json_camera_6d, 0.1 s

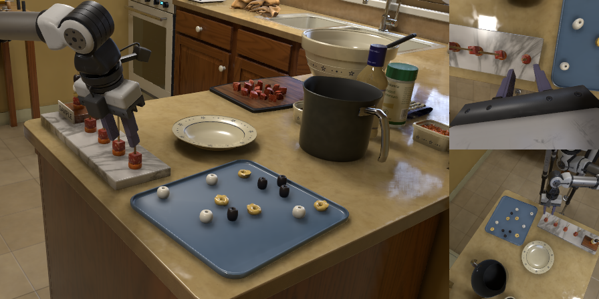R -187 -25 938, 12 73 67, 86 27 -44, 38. Camera 466, 7 -91 -41
{"arm": {"position": [-0.187, -0.025, 0.938], "rotation": [0.502, -0.624, 0.599, 0.857, 0.266, -0.441], "gripper": 0.038}}

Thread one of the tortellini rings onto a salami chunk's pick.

{"arm": {"position": [-0.145, -0.001, 0.919], "rotation": [0.418, -0.594, 0.688, 0.907, 0.225, -0.358], "gripper": 0.038}}
